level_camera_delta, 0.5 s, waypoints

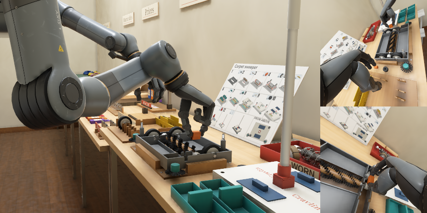R 97 207 852, -1 100 -1, 98 1 18, 9, tips 17 29 123, 25 63 125, 6 45 63, -14 43 57. L -45 157 1165, -1 100 0, -89 -1 45, 52, tips 16 -12 123, 27 -81 125, 6 -81 124, -13 -40 67. Base. Camera 1130, 0 16 99, 100 0 0

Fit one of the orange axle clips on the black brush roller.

R498523502500499500491t502510498i499490497m500500500r500500500 L500500499500500500501t500500500i500500500m500500500r500500500 B500500500
